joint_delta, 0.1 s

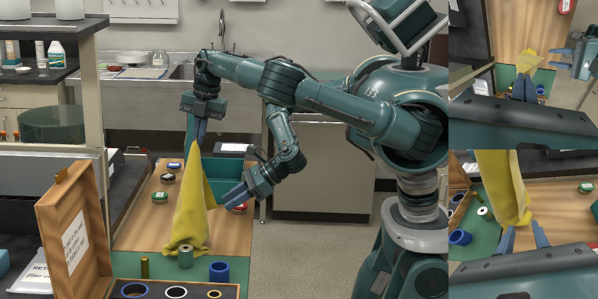R joints 76 18 -108 115 12 -84 97, 467 9 111, 81 14 -57, 22 -97 7, 36. L joints 112 11 -104 73 105 -83 141, 547 24 288, 17 0 -98, -98 14 -17, 2. Torso joints 473. Base. Camera 339 1445 760, 9 -94 -33, -100 -10 1

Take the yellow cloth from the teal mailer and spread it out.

R498485510456506511488500 L500500500500500500500498 B500500500
